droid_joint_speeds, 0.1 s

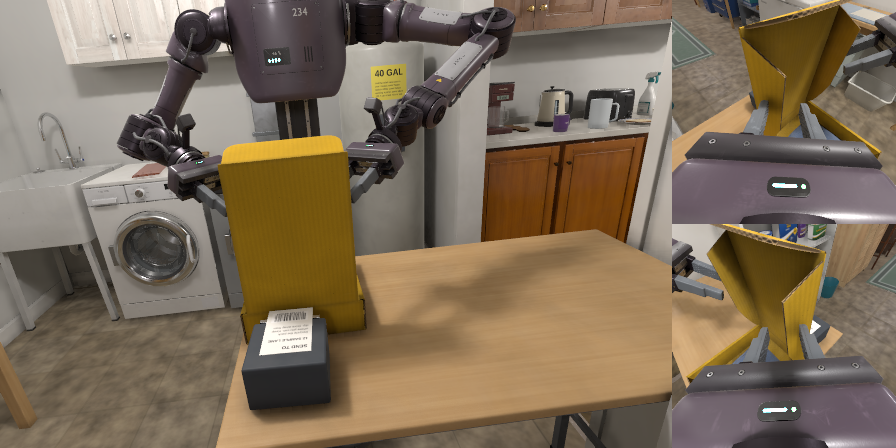R joints -2 34 -7 110 -45 -13 34, 526 -125 253, 61 66 -44, 73 -68 1, 43. L joints 68 59 -107 111 6 -9 68, 527 63 253, 59 -68 -44, -76 -65 -1, 44. Torso joints 883. Base. Camera 1169 -1 436, -93 7 -35, 10 99 -8

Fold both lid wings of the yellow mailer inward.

[0.36, 0.21, -0.09, -0.35, -0.54, 0.56, -0.09, 0.61, 0.17, 0.05, -0.01, -0.22, -0.35, 0.77, -0.14, 0.60, 0.000, 0.000, 0.000, 0.00]
